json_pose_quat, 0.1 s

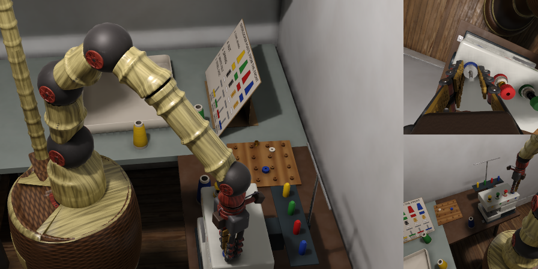R 316 -406 243, 0 1 -100, -7 100 1, 27. Base. Camera -168 -1185 1521, 33 65 -69, 89 -46 0
{"arm": {"position": [0.316, -0.406, 0.243], "rotation": [0.002, 0.035, -0.999, -0.006], "gripper": 0.027}, "base": [0.000, 0.000, 0.000]}

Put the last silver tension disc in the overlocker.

{"arm": {"position": [0.316, -0.405, 0.240], "rotation": [0.001, 0.035, -0.999, -0.005], "gripper": 0.024}}
